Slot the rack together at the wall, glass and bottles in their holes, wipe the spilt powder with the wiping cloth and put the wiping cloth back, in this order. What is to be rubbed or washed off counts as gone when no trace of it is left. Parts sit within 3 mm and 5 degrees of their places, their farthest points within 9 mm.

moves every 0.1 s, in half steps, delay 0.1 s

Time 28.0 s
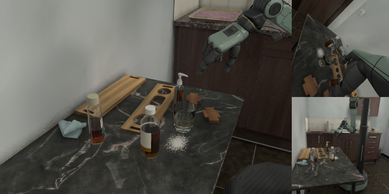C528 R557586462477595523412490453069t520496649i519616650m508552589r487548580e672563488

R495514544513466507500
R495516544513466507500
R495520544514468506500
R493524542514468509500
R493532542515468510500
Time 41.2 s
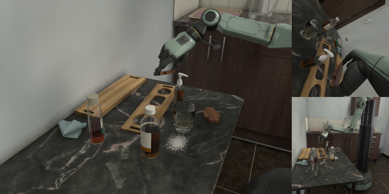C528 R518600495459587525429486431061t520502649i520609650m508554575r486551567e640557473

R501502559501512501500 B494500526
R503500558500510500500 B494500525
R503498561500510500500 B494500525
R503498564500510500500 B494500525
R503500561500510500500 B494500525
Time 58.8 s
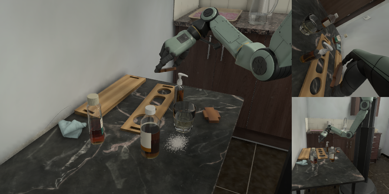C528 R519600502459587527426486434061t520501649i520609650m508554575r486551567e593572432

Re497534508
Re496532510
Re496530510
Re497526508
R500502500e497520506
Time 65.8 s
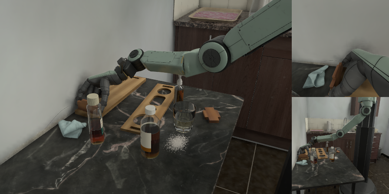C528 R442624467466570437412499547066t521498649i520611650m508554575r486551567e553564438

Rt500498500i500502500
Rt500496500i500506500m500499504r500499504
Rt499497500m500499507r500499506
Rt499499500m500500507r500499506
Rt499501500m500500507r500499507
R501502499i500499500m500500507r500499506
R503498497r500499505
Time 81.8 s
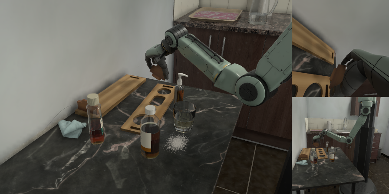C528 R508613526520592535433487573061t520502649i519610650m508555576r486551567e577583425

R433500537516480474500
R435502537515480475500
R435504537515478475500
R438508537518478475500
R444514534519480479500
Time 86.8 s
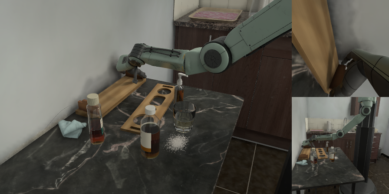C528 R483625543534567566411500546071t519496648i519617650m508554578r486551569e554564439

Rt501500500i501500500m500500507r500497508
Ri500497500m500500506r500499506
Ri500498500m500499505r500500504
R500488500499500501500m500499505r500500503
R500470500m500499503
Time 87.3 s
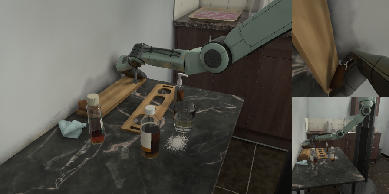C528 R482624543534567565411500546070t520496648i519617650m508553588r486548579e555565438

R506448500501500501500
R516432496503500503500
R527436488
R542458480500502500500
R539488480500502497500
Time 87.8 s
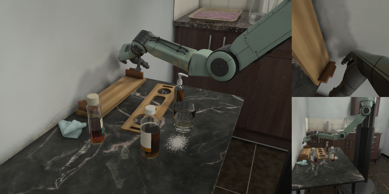C528 R489609540533567566411498546069t520496648i519616650m508553589r486548579e561572434

R523516486499500496500
R510524493
hold
hold
hold
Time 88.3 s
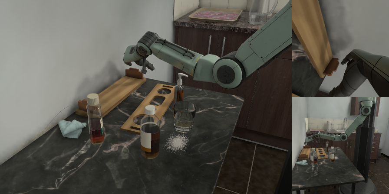C528 R491612538534567566411500546069t520496648i519616650m508553589r486548579e564574432

hold
R499500499
Rt500499500i502501500m500500505
Rt500496500i505504500m499502524
Rt500493500i508507499m498527549
Rt500493499i508507499m500564553
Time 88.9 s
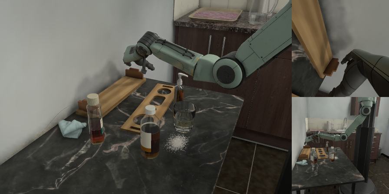C528 R491612538534567566411500546077t520492648i524620650m507556615r486548579e564574432

Rt500495499i507505499m501562534
Rm502542512
Rm501521500
hold
R503498497t500502500i500495501m500498499
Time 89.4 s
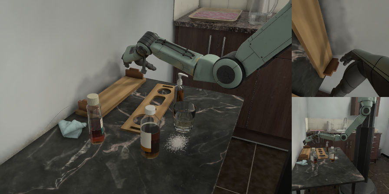C528 R491612538534567566411500546115t520487647i531625649m508624650r486548579e564574432

R514492486493504504500t500505501i500492501m500490500
R526482472486506511500t500508501i500490500m500488500
R532472464480508516500t500510501i500490500m500489500
R535466461474510519500t500511500i500490500m500489500
R535464464473512521500t500511500i500490500m500495500
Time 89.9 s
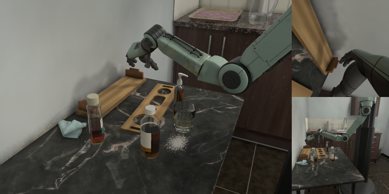C528 R498607530529580553414497551091t520499649i531611650m508608650r486548579e569578429

R532464467473514523500t500510500i500495500m500495500
R529464470473514523500t500505500i500495500m500497500
R529464470471514522500t500501500i500499500m501500500
R528464468471516522500t500507500i500495500m500497500r500500499
R526466470473516523500t500501500i500499500m500499500r500501500
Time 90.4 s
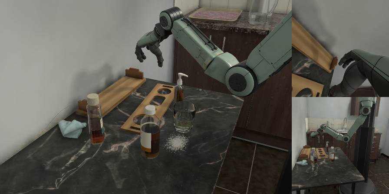C528 R505598520514595528423493563077t520508649i531603650m508604650r486548579e575580430

R528468468473514523500t500503500i500498500m500498500
R531468465473514523500t500499500i500501500r500500501
R531470463473516523500
R533472460473516523500
R536476457473514523500
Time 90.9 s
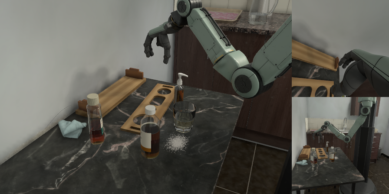C528 R512590509494600504434493575073t520510649i531602650m508602650r486548580e581583429

R538478453474514525500
R542482446474514525500
R545484443474514525500
R550492439475514526500
R551500438475514526500
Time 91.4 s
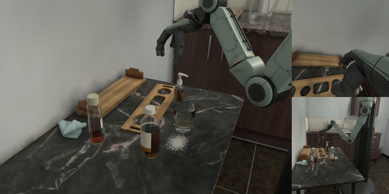C528 R524585491466593483447497585073t520510649i531602650m508602650r486548580e592588421

R550510439475512526500
R547520445478510526500
R531526463484508521500
R516524482488506514500
R506516494
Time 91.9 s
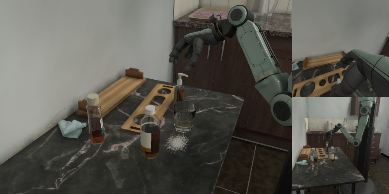C528 R532589480448581474454500589073t520510649i531602650m508602650r486548580e604593404

hold
R500500500500500500500
hold
R501502499t500502500i500498500m500498500
R501518499t500505500i500495500m500495500
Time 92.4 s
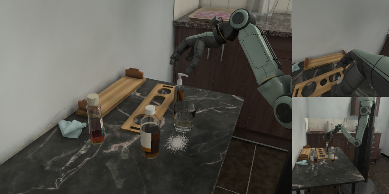C528 R532590480448581473454500589073t520510649i531602650m508602650r486548580e604593403

R500536497
R502548496t499505500i500495500m500495500
R501552499t499504500i500495500m500495500
R500554500t500504500i500495500m500495500
R500554500t500504500i500495500m500495500
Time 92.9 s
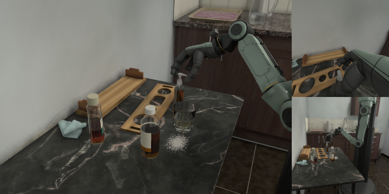C528 R532602480448581473454500589058t519517649i531594650m508594650r486548580e607594397

R501550499t500504500i500495500m500495500
R500544500t500504500i500495500m500495500
R500534500t500504500i500495500m500495500
R500526500t500504500i500495500m500495500
R500514500t500504500i500495500m500495500
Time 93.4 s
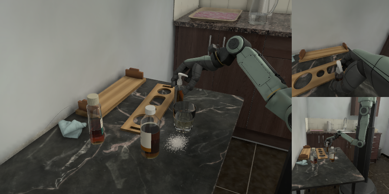C528 R532613480448581473454500589045t520523649i531586650m508586650r486548580e608594393

Rt500504500i500495500m500495500
Rt500505500i500495500m500495500
Rt500505500i500495500m500495500
Rt500505500i500495500m500495500
Rt499500500i500495500m500500499
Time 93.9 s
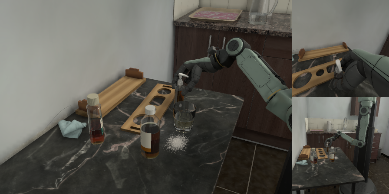C528 R532614480448581473454500589033t520528649i531580650m508580650r486548580e608594393

Rt500506499i500498499m500498499r500500499
Rt501512497i499496498m500495498r500500496
Rt501513497
Rt501511498r500500496
Ri499494499m500494498r500500497
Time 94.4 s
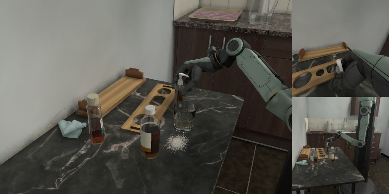C528 R532614480448581473454500589031t520530648i531579650m508580650r486548576e608594393

R500496500r500500497
R500492500r500501497
R503476503500502500500t501511498r500501497
R508464509500504500500
R529472533500514500500r500501497
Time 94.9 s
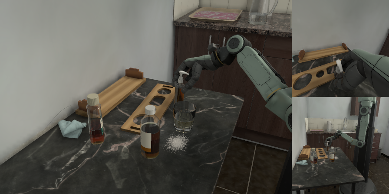C528 R533609481447581474456500590031t519529649i531579650m508580650r486549571e608594394

R550490558500524500500t501513497m499494498r500501497
R559504568500526500500t501514497i499493498m499493498
R559508568500524500500t502516496m499492497r500501498
R547514555500518500500r500502499
R533520538500514500500
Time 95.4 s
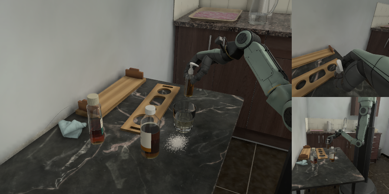C528 R547610498443580485475501597030t520530648i530579650m508579649r486551568e607594398

R515522519
R504520504
R500512500
hold
R501500499501502499500
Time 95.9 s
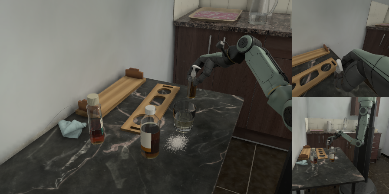C528 R549614500442581487479500598030t520530648i530579650m508579649r486552568e607594398

hold
hold
Rt500511498i500494499m500494498
Rt500504499i500498499m500498499
Rt500499500i500501500m500501500
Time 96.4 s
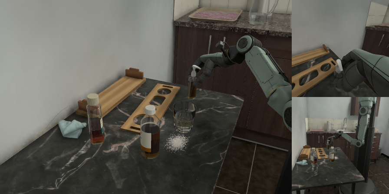C528 R549614500442581488480500598031t520529649i531579650m508579649r486552568e608594397

hold
Ri500501500m500501500
Rt500499500i500501500m500501500
Rt500497500i500503500m500503500
Rt500493500i500508500m500508500r500498503
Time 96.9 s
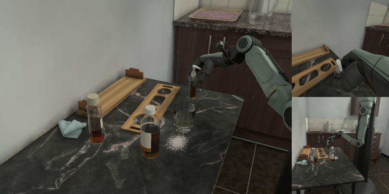C528 R549614500442581488479500598036t520527649i531581650m508582650r486552568e608594397

Rt500491500i500511500m500511500r500497507
Rt500490500i500512500m500512500r500497508
Rt500490500i500512500m500511500r500498508
Rt500489500i500511500m500511500
Rt500489500i500511500m500511500r500500503
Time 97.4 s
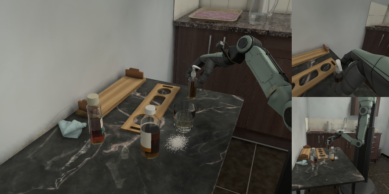C528 R549614500442581488479500598071t520511649i531601650m508601650r486548578e608594397

Rt500490500i500510500m500510500
Rt500494500r500500501
hold
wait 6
R500498500
R500482500
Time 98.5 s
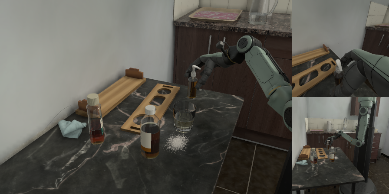C528 R549614500442581488479500598087t519503649i531609650m508609650r486548579e608594397

R499462501
R500450500
R500446500
R500442500
R500442500
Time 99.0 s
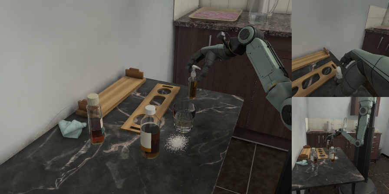C528 R549602500442581488480500598087t519503649i531609650m508609650r486548579e607594402

R499444501
R503446500
R520452489499498501500
R539460480
R540474478
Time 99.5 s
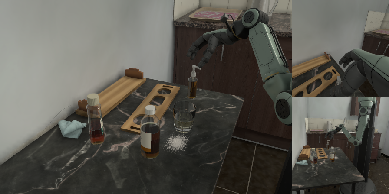C528 R552588499442581488479500598087t520503649i531609650m508609650r486548579e607593407

R533486482
R519496491499500499500
hold
hold
hold
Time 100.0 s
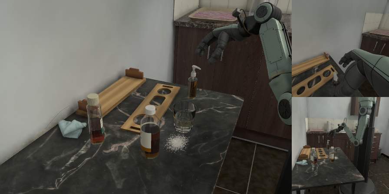C528 R558585496442581488479500598087t520503649i531609650m508609650r486548579e607593406

hold
Rt500499500i498503500m500494499
Rt500494500i495508500m499470488
Rt500488500i493511500m499452468
Rt500486499i492512499m500455449
Ri493508498m502474458
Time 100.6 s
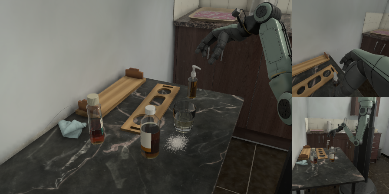C528 R558585496442581487479500598081t519494649i525619650m505569628r486548579e607593406

hold
Rm500497492
Rm500499493
Rm500500495
hold
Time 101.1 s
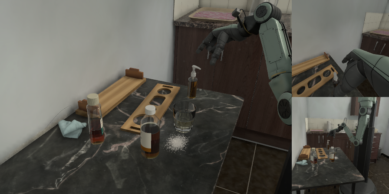C528 R558585496442581487479500598082t519487648i519625648m508552591r486548579e607593406

Ri500495501
R493500496503494497500t500503501i500490502
R486500491506488494500t500507501i500488501
R476500487510480490500t500510501i500488501
R468498481514474486500t500511500i500489500
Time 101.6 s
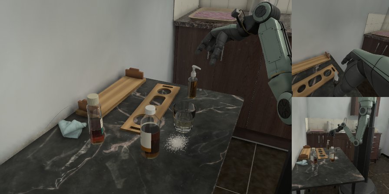C528 R556585494446583486473498596071t520492649i519613650m508553590r486548579e607593406

R461500476516472482500t500510500i500490500
R454504475516470482500t500510500i500489493
R447512470515470483500t500510499i501489487
R441520470513470482500t500510494i502490483
R437530469513470482500t500511488i502492487
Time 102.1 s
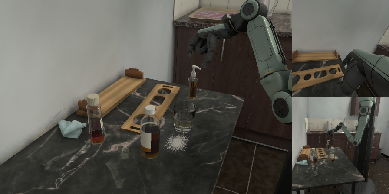C528 R544588487465593487447492584045t520509648i520594640m508553590r486548579e603593408

R433540470512470483500t501510484
R431554471510470482500t502509485i501496497
R434564474510470482500t502509491i501497499
R437576480512468483500t501504496i500497500
R442588486510468485500t500502499
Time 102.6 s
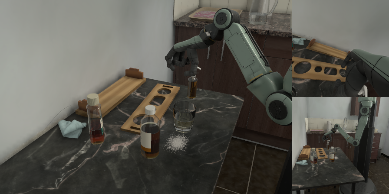C528 R526602480486598490423496564025t522525629i523586630m508553590r486548579e598592407

R455592490510468488500i500499500
R466592496513470490500t500502500
R479576498513476493500i500498500
R493554498510482496500t501500500i500499500
R500528500t500501500i500501500
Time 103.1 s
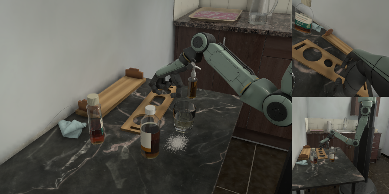C528 R517625479499600498409500540022t522527629i523584630m508553590r486548579e597592406

R500510500501498501500t500501500i500501500
hold
hold
R503512500
R504526502
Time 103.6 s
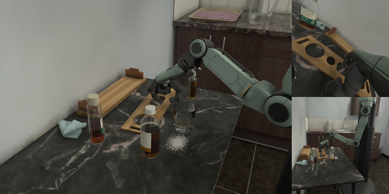C528 R517628479499600500408499538022t522528629i523585630m508553590r486548579e598593405

R501530501
R500528500
R500522500
R500514500
R500506500
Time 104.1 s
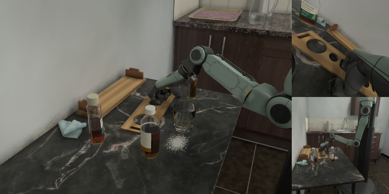C528 R517635479499600500408499538022t522528629i523585630m508553590r486548579e599593404

hold
hold
Rt500503500i500497501
Rt500505500i500495501
hold
Ri501495500
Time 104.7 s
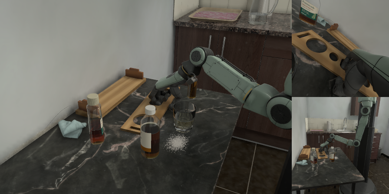C528 R517635479499600500408499538016t522532629i523581631m508553590r486548579e599593404

Ri501495500
Rt500501500i500499500
Rt500500499i500498499m500500499
Rt501507497i501492497m500500496r500501497
Rt501512495i502486494r500500496
Rt502514495i503486494m500500496
Rt502516494i503485493m500500496r500500497
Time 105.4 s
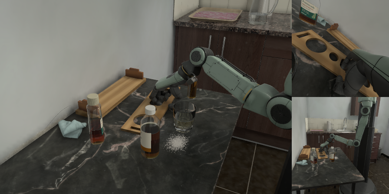C528 R517635479499600500408499538012t522533628i523577630m508553586r486549576e599593404

Rm500500496r500500497
Rt501515494i502484493m500500496r500500497
Rm500500496r500501497
Rm500500496r500501497
hold
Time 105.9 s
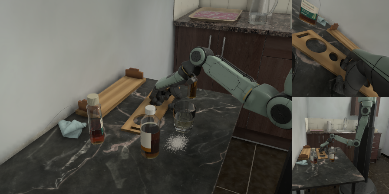C528 R517635479499600500408499538012t522534628i523577630m508553580r486549572e599593404

R500498500m500501497r500501497
R500496500
R500492500
R500480500m500501499r500502498
R500464500
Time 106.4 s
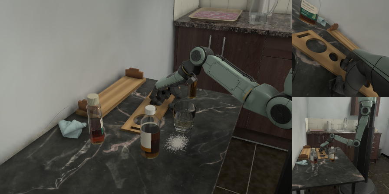C528 R517633479499600500408499538012t522534629i523577631m508554576r486551568e599593405

R493452507
R480440516
R460436527500502500500
R437436538499504501500
R420442543498506504500
